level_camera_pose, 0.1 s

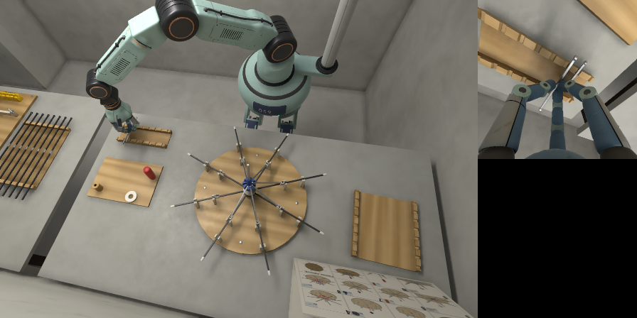R -489 870 623, -1 100 0, -98 -1 18, 1, tips 0 -11 146, 6 4 146, -6 4 146. Base. Camera 929, -5 88 47, 100 5 0
R378718406499600500402499518001t500500500i500500500m500500500 B500500500

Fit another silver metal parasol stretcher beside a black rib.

R384711401502600500400502506000t500509496i489493494m510493494
